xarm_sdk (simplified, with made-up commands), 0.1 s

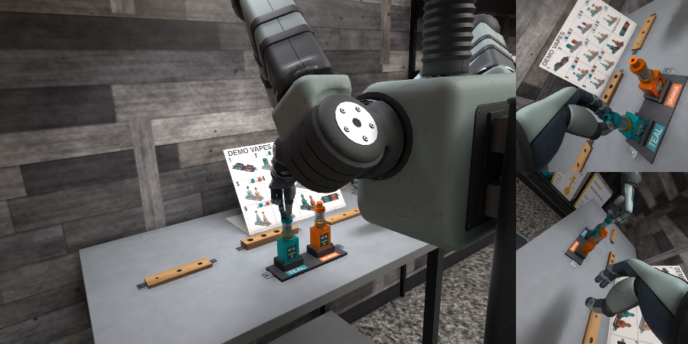R 413 -250 158, 0 0 -100, 26 96 0, 28, tips 13 19 104, 20 60 105, 5 60 105, -9 34 55. L 397 51 153, 0 0 -100, -93 36 1, 11, tips 13 -27 105, 20 -51 106, 6 -51 105, -8 -34 56. Base. Camera -230 507 451, 83 -50 -24, -53 -84 -7
right.set_servo_cartesian([413.5, -250.1, 157.8, -179.8, 0.3, 164.7])
right.set_gripper_position(296)
right.move_thumb(12.7, 19.1, 104.2)
right.move_index(19.6, 59.8, 105.1)
right.move_middle(5.3, 59.7, 104.8)
right.move_ring(-8.8, 34.1, 55.1)
left.set_servo_cartesian([397.0, 51.4, 152.5, 179.7, 0.1, -111.2])
left.set_gripper_position(118)
left.move_thumb(12.7, -27.2, 104.6)
left.move_index(20.2, -51.0, 105.6)
left.move_middle(5.6, -51.0, 105.0)
left.move_ring(-8.1, -33.9, 55.5)
base.move(0.0, 0.0, 0.0)

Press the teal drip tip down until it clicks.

right.set_servo_cartesian([413.7, -249.9, 157.7, -179.9, 0.3, 164.7])
right.set_gripper_position(298)
right.move_thumb(12.9, 19.5, 104.2)
right.move_middle(5.3, 59.8, 104.8)
left.set_servo_cartesian([396.4, 51.4, 152.0, 179.7, 0.1, -111.2])
left.set_gripper_position(0)
left.move_thumb(13.7, -32.2, 102.6)
left.move_index(19.2, -48.0, 104.6)
left.move_middle(5.6, -50.0, 104.0)
left.move_ring(-8.1, -33.8, 53.5)
base.move(0.1, 0.1, 0.0)
